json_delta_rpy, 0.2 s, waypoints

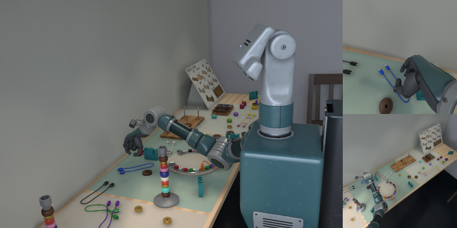R 673 -430 64, 7 18 -98, 93 -37 0, 11, tips 17 29 107, 17 65 108, 6 44 74, -10 40 66, -21 39 59. Base. Camera -5 764 699, 36 -88 -32, -93 -36 -6

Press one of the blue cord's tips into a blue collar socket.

{"arm": {"position": {"x": 19.1, "y": 17.8, "z": -21.8}, "rotation": {"roll": 4.8, "pitch": -2.5, "yaw": -3.0}, "thumb": {"thumb_x": 0.0, "thumb_y": 0.1, "thumb_z": 0.0}, "index": {"index_x": -0.3, "index_y": -0.3, "index_z": -0.1}, "middle": {"middle_x": 0.0, "middle_y": -0.4, "middle_z": 0.4}, "ring": {"ring_x": 0.0, "ring_y": 0.0, "ring_z": 0.1}, "little": {"little_x": 0.6, "little_y": -0.3, "little_z": -0.1}}}
